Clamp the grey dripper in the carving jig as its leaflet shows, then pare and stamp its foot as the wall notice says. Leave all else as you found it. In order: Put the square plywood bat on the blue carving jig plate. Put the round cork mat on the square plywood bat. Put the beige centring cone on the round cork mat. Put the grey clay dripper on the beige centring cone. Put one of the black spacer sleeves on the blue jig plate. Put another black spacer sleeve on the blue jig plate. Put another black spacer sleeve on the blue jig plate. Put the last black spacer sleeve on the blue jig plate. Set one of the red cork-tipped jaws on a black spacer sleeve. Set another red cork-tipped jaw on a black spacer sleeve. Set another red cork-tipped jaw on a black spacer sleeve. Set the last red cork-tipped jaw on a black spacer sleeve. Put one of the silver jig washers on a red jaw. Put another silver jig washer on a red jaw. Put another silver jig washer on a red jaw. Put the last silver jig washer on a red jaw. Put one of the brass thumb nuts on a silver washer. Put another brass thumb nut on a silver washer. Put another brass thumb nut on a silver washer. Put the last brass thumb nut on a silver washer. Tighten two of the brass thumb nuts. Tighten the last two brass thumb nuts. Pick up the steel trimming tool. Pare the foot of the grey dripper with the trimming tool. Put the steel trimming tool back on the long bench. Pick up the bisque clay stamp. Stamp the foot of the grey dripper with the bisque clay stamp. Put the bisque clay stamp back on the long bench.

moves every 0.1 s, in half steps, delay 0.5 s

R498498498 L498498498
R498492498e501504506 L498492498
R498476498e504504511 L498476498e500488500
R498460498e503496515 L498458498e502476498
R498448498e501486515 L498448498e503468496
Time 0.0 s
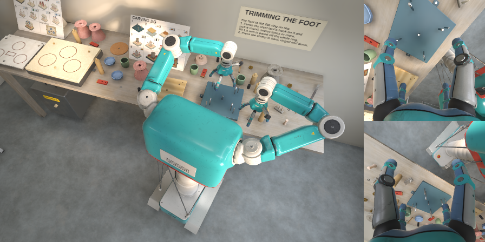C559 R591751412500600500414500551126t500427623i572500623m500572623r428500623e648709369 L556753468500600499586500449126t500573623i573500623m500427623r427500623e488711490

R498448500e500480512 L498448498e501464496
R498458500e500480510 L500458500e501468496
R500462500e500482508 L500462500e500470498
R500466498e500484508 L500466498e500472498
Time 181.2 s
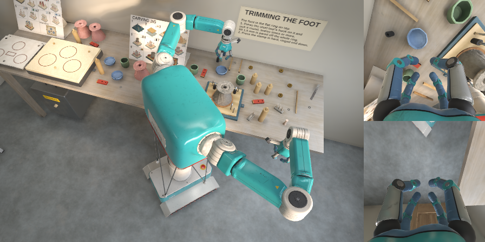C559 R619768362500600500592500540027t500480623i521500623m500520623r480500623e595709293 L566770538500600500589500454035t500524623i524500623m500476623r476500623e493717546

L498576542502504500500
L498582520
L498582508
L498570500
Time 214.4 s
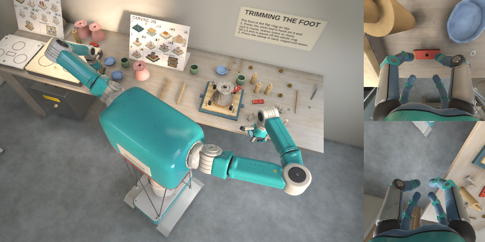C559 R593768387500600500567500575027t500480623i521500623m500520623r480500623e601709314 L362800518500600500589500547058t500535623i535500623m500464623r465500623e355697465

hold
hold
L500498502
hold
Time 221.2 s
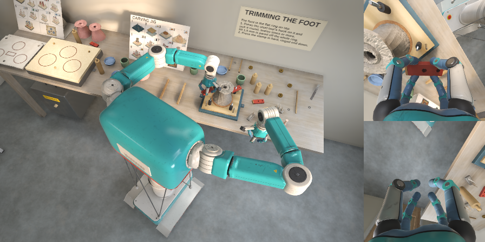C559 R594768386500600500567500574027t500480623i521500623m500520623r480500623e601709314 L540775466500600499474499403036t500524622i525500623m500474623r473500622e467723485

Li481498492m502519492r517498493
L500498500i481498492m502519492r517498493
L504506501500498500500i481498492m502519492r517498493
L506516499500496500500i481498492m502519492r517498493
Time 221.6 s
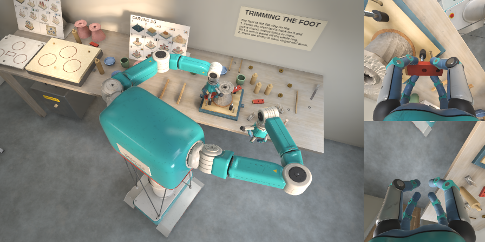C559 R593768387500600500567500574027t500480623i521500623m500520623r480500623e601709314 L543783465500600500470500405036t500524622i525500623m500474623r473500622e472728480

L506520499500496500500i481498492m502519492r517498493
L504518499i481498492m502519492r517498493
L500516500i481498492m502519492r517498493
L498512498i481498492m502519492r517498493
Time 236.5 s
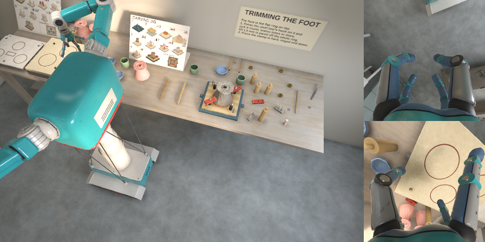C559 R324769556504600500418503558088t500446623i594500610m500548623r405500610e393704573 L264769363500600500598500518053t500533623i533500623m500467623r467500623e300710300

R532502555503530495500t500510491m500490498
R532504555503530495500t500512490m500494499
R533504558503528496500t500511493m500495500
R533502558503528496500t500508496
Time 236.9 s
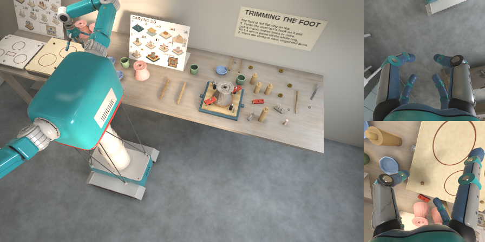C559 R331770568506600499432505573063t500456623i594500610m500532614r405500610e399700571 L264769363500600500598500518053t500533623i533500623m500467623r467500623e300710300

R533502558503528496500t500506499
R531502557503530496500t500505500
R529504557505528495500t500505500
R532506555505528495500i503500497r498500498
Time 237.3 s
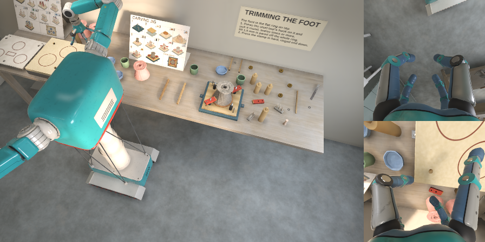C559 R337771579509600500448505585042t500467615i594500610m500523611r405500610e401699570 L264769363500600500598500518053t500533623i533500623m500467623r467500623e300710300

R530508553505528497500
R529514551505526497500
R525522546503522496500
R522528541503520496500
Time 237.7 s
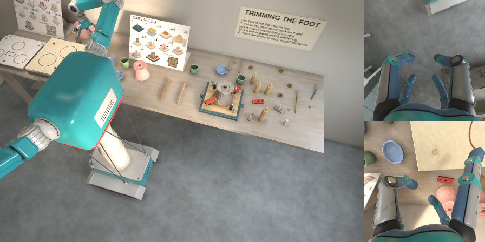C559 R344772591512599499467505594031t500476611i594500610m500520611r405500610e403698569 L264769363500600500598500518053t500533623i533500623m500467623r467500623e300710300

R520534535503518496500
R517538526502512498500
R513542519502508498500
R508544512502506498500
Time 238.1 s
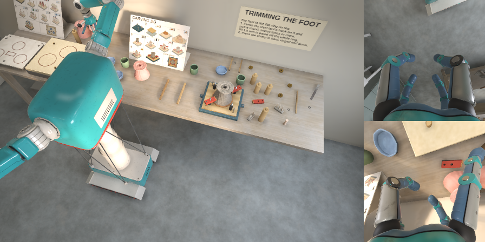C559 R350775603515599500487502599027t500479611i595500610m500520611r405500610e403699569 L264769363500600500598500518053t500533623i533500623m500467623r467500623e300710300

R504544509502504500500
R503544505
R502544502500502500500
R500540500
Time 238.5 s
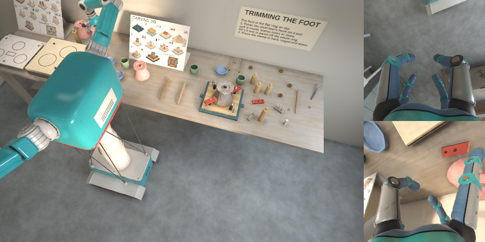C559 R355783611517599499501501600027t500479611i595500610m500520611r405500610e400704572 L264769363500600500598500518053t500533623i533500623m500467623r467500623e300710300

R502532498
R502526500
R502524500
R500518498
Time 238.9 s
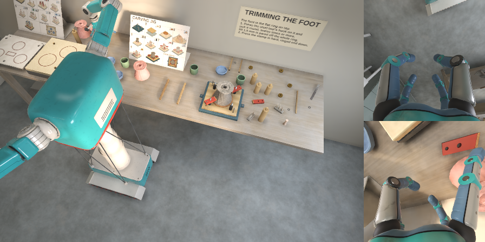C559 R355793613517598499503500600027t500479611i595500610m500520611r405500610e397709573 L264769363500600500598500518053t500533623i533500623m500467623r467500623e300710300

hold
hold
hold
R496514501
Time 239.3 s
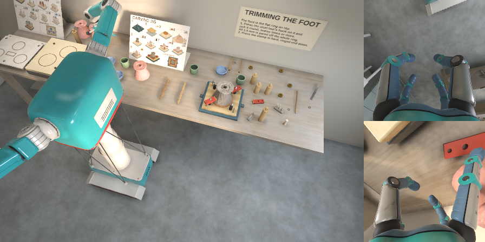C559 R356801613518598499504500600027t500479611i595500610m500520611r405500610e396712574 L264769363500600500598500518053t500533623i533500623m500467623r467500623e300710300

R493530503
R495534503
R498524502e487514504
R502516498e492502500
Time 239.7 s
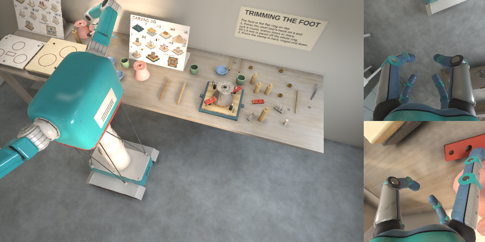C559 R356803613518598499504500600027t500479611i595500610m500520611r405500610e396713574 L264769363500600500598500518053t500533623i533500623m500467623r467500623e300710300

R506508499i502500498
R515504497
R524502495
R528502493i499500501
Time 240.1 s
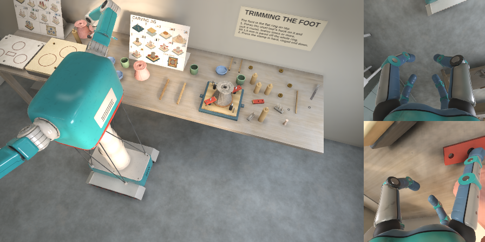C559 R354809613518598499504500600027t500479611i595500610m500520611r405500610e393717575 L264769363500600500598500518053t500533623i533500623m500467623r467500623e300710300

R526500493
R526500495
R526500495
R526500493i498500501
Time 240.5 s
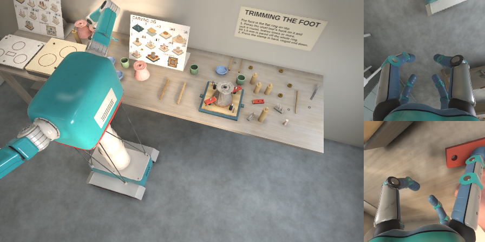C559 R356810613517599500504500600027t500480611i597500608m500520611r405500610e394716575 L264769363500600500598500518053t500533623i533500623m500467623r467500623e300710300

R526500493i498500501
R527500495i498500501
R526500495i497500502
R526500493i497500502
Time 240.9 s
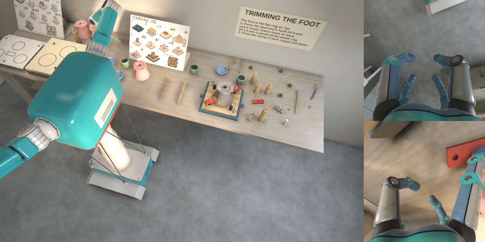C559 R360810612517599500504500600027t500480611i598500607m500520611r405500610e396714574 L264769363500600500598500518053t500533623i533500623m500467623r467500623e300710300

R526500493i498500500
R526500495i497500502
R526500495i497500501
R526502495i497500501
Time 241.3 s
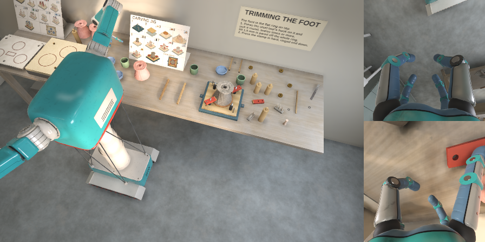C559 R365810611517599500504500600027t500480611i597500607m500520611r405500610e398711574 L264769363500600500598500518053t500533623i533500623m500467623r467500623e300710300

R526500493i497500501
R524494495i497500500
R519486496i498500500
R511470498i499500499
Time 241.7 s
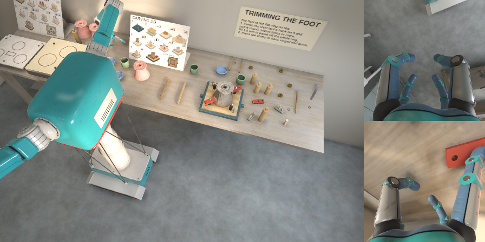C559 R370810610516599500504500600027t500480611i596500608m500520611r405500610e401709573 L264769363500600500598500518053t500533623i533500623m500467623r467500623e300710300

R504460499i502500496
R500470500
R500488500i504500497
hold
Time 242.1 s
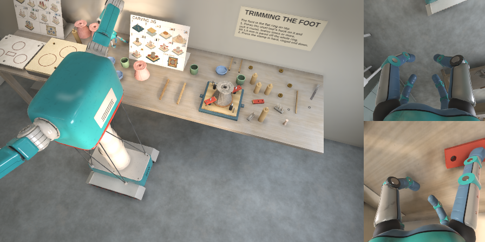C559 R375809609517599500504500600027t500480611i593500611m500520611r405500610e403705571 L264769363500600500598500518053t500533623i533500623m500467623r467500623e300710300

hold
Ri503500497
hold
Ri502500498
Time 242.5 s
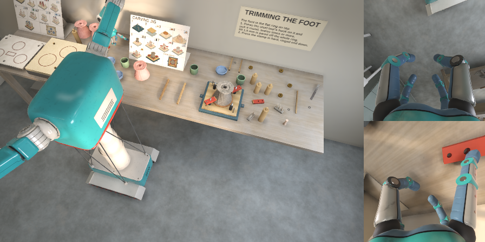C559 R376804608518598500504500600027t500480611i591500613m500520611r405500610e404702570 L264769363500600500598500518053t500533623i533500623m500467623r467500623e300710300

hold
R500498500i502500498
Ri502500498
Ri503500497
hold
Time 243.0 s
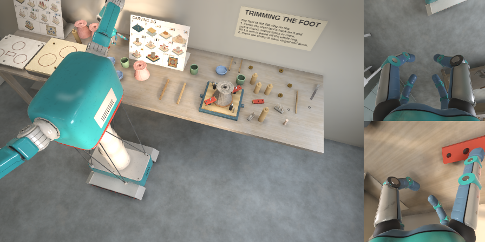C559 R376804608518598500504500600027t500480611i594500611m500520611r405500609e404702570 L264769363500600500598500518053t500533623i533500623m500467623r467500623e300710300

Rt500498502i502500498m500502502r500500499
Rt500489508i497500502m500513509r505500504
Rt500470514i489500507m500532514r511500508
Rt500457511i483500510m500544511r517500510
Rt500462505i486500508m500541504
Ri492500503m500526498
Rt500487498i499500500m500513497r501500500
Rt500494498i502500498
Rt500496499
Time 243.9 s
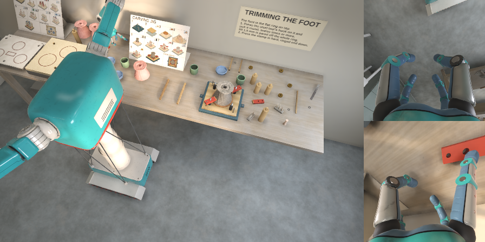C559 R376804609518598500504500600049t500469619i588500615m500531620r411500615e404702570 L264769363500600500598500518053t500533623i533500623m500467623r467500623e300710300

R498498500500496502500t500510500i494500498m500492500r508500499
R494498499498486502500t500512500i491500498m500488500r511500499
R492498500496478501500i491500497r511500498
R487498502495472503500t500508499i496500497m500491499
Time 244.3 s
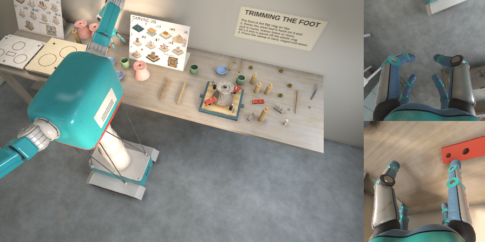C559 R376804609518598500504500600126t500429624i570500625m500571624r428500625e404702570 L264769363500600500598500518053t500533623i533500623m500467623r467500623e300710300

R485498501495466505500t500506499i493500498m500490499r507500498
R484498501495460505500t500505499i490500499m500489499r510500499
R482498500493456505500t500505500i489500500m500488500r511500500
R480498500493452505500t500507500i488500500m500488500r512500500
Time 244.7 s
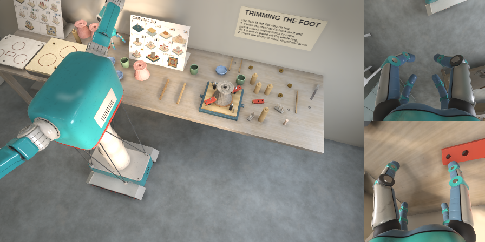C559 R375804608517599500497501600112t500438624i562500625m500563624r438500625e404702570 L264769363500600500598500518053t500533623i533500623m500467623r467500623e300710300

R480498500495450505500t500508500i487500500m500487500r512500500
R479498502495450505500t500507500i488500500m500489500r512500500
R479498502495450505500t500507500i495500500m500495500r506500500
R479498502495450505500t500507500i495500500m500496500r505500500
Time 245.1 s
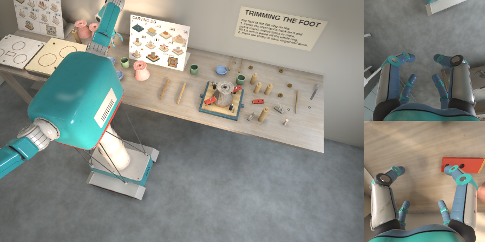C559 R372804609514599500475504597096t500444623i555500623m500553623r445500623e404703570 L264769363500600500598500518053t500533623i533500623m500467623r467500623e300710300

R480498500497450505500t500510500i496500500r504500500
R480498500497450505500t500502500i494500499m500494499r506500499
R480498500497450505500t500502500i498500500m500499500r503500500
R479498502497450504500t500502500i498500500m500498500r503500500
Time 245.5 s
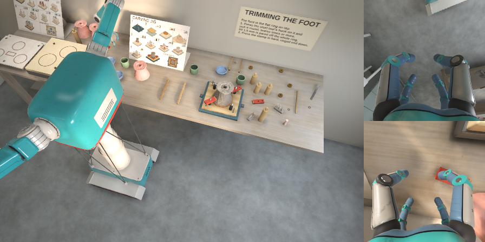C559 R367804609511599499438507578072t500453623i540500623m500539623r459500623e402704571 L264769363500600500598500518053t500533623i533500623m500467623r467500623e300710300

R479498502497450504500t500507499i493500499m500494499r506500499
R480498500497450505500t500501500i499500500m500499500r501500500
R480498500499452506500t500501500i501500500m500502500r498500500
R482498500499456504500i504500501m500504501
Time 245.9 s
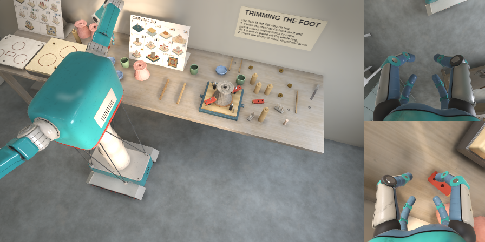C559 R363804609507600500416506554061t500461623i536500623m500536623r463500623e402705572 L264769363500600500598500518053t500533623i533500623m500467623r467500623e300710300

R484498501499460504500
R485498501499464504500
R488498500499470504500
R492498500500476502500
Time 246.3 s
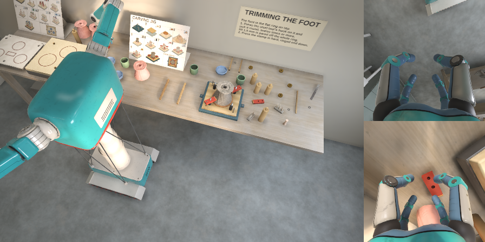C559 R357804609504600500401504515054t500464623i532500622m500532622r468500622e400707572 L264769363500600500598500518053t500533623i533500623m500467623r467500623e300710300

R494498501502484502500
hold
R500498500500498500500
hold
